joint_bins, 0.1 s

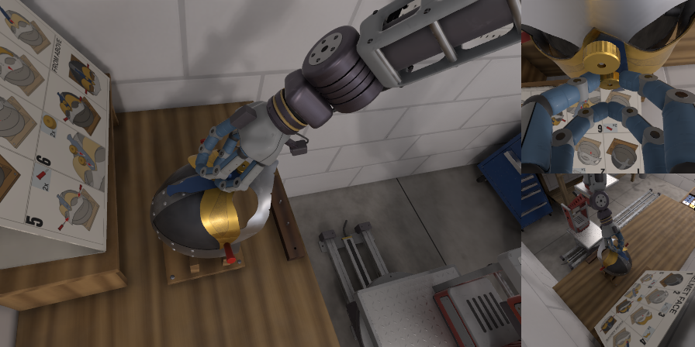R joints 40 38 105 79 20 164, 762 -368 274, 61 -7 -79, 11 99 0, 15, tips 19 -14 145, 18 18 144, -18 4 145, -18 -5 145. Torso joints 559. Base. Camera 821 -94 702, -26 -48 -83, -95 26 15

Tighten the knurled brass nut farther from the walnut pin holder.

126 127 129 134 121 130 1 128 128 128 128 128 128 128 128 128 128 128 128 128 128 128 128
